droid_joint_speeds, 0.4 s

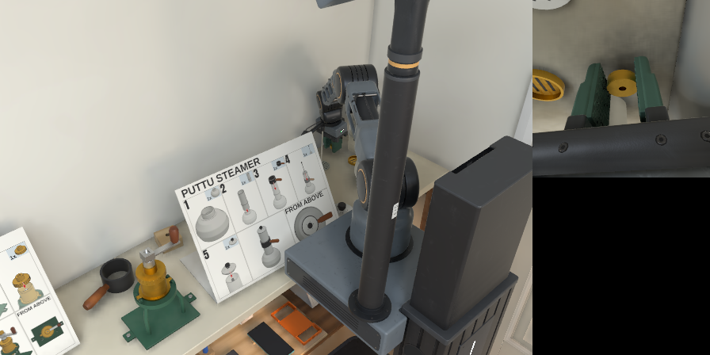R joints 33 67 64 -10 45 63, 548 -342 29, 0 -15 -99, 100 2 0, 26. Torso joints 573. Base. Camera -506 782 1040, 63 -50 -60, -63 -77 -2

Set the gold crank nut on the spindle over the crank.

[-0.01, -0.48, 0.23, 0.05, 0.23, -0.14, 1.00, 0.000, 0.000, 0.000, 0.000]
